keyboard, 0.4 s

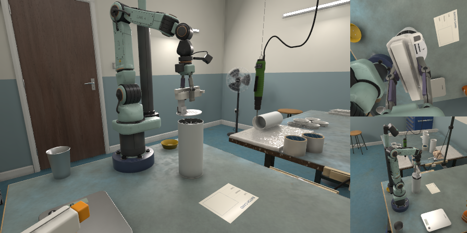R 40 76 650, 5 100 3, 60 0 -80, 31. Camera 364, 0 22 98, 100 2 0

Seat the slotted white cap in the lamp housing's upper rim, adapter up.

> d1 f1 w1 x31
